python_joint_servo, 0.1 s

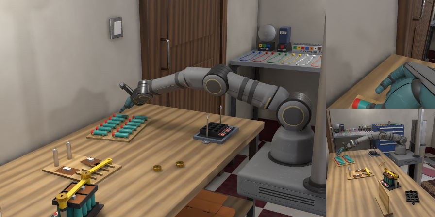R joints -9 65 -18 47 -38 29 128, 776 -53 50, 70 16 -69, 23 -97 0, 12, tips 12 22 105, 13 56 105, 5 37 62. Torso joints 461. Base. Camera -227 1263 573, 50 -81 -30, -86 -52 -3
arm.servo_j([-0.165, 1.132, -0.318, 0.814, -0.661, 0.508, 2.241])
arm.gripper.move(0.012)
arm.move_thumb(0.012, 0.022, 0.105)
arm.move_index(0.013, 0.056, 0.105)
arm.move_middle(0.005, 0.037, 0.062)
torso.move(0.461)
base.move(0.000, 0.000, 0.000)

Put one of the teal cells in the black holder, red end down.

arm.servo_j([-0.168, 1.136, -0.325, 0.823, -0.664, 0.498, 2.253])
arm.move_index(0.013, 0.057, 0.105)
arm.move_middle(0.005, 0.036, 0.062)
